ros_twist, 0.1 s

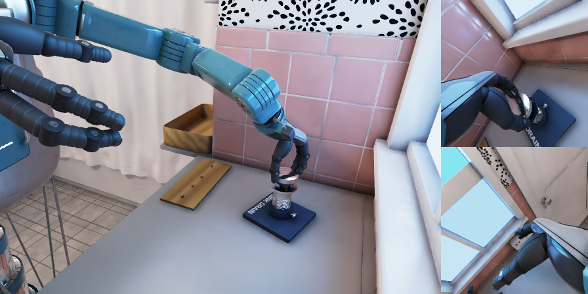R 476 -20 396, 57 75 -33, 67 -66 -34, 96, tips 15 -12 123, 21 106 124, 4 106 125. L 586 377 128, 1 0 -100, -44 -90 0, 59, tips 15 -9 124, 24 -83 125, 6 -83 125. Base. Camera 695 -228 469, -38 82 -43, 90 43 3

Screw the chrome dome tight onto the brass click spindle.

right_twist: {linear: {x: 0.000, y: 0.000, z: 0.000}, angular: {x: 0.00, y: 0.00, z: 0.00}}
right_gripper: {position: 0.096}
right_thumb: {thumb_x: 0.000, thumb_y: 0.000, thumb_z: 0.000}
right_index: {index_x: 0.000, index_y: 0.000, index_z: 0.000}
right_middle: {middle_x: 0.000, middle_y: 0.000, middle_z: 0.000}
left_twist: {linear: {x: -0.013, y: -0.003, z: 0.002}, angular: {x: 0.04, y: 0.06, z: 0.97}}
left_gripper: {position: 0.058}
left_thumb: {thumb_x: -0.003, thumb_y: -0.014, thumb_z: 0.000}
left_index: {index_x: 0.000, index_y: 0.000, index_z: 0.000}
left_middle: {middle_x: 0.000, middle_y: 0.000, middle_z: 0.000}
cmd_vel: {linear: {x: 0.000, y: 0.000}, angular: {z: 0.00}}
